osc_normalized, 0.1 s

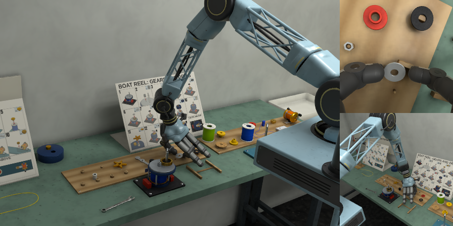R 721 -23 10, -7 -34 -94, -97 -19 14, 32, tips 0 -29 158, 30 122 160, 0 27 160, -30 125 156. Base. Camera -475 1153 926, 68 -62 -40, -65 -75 7

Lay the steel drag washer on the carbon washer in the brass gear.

[0.000, 0.000, 0.000, 0.000, 0.000, 0.000, 0.67, 0.000, 0.000, 0.000, 0.000, 0.000, 0.000, 0.000, -0.011, -0.002, 0.000, 0.000, 0.000, 0.000, 0.000, 0.000]
